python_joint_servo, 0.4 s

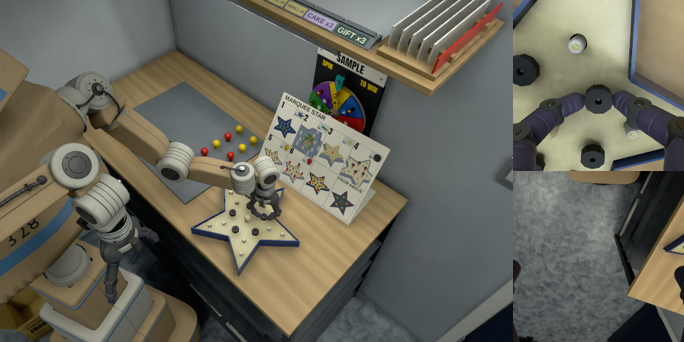R joints 128 -8 -99 79 -84 40 86, 347 -21 403, 0 0 -100, 0 100 0, 126, tips 0 -74 146, 0 74 147. L joints 35 8 9 56 35 -93 139, 458 420 47, 0 0 -100, 99 10 0, 23, tips 0 20 146, 0 -19 147. Torso joints 666. Base. Camera 718 -253 1158, -25 58 -77, 91 41 1
right.servo_j([2.240, -0.138, -1.726, 1.374, -1.465, 0.694, 1.496])
right.gripper.move(0.126)
right.move_thumb(0.000, -0.074, 0.146)
right.move_index(0.000, 0.074, 0.147)
left.servo_j([0.619, 0.143, 0.151, 0.983, 0.605, -1.617, 2.433])
left.gripper.move(0.023)
left.move_thumb(0.000, 0.020, 0.146)
left.move_index(0.000, -0.019, 0.147)
torso.move(0.666)
base.move(0.000, 0.000, 0.000)

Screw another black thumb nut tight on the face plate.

left.servo_j([0.591, 0.152, 0.184, 1.017, 0.412, -1.625, 2.165])
left.gripper.move(0.004)
left.move_thumb(0.000, 0.009, 0.142)
left.move_index(0.000, -0.003, 0.141)
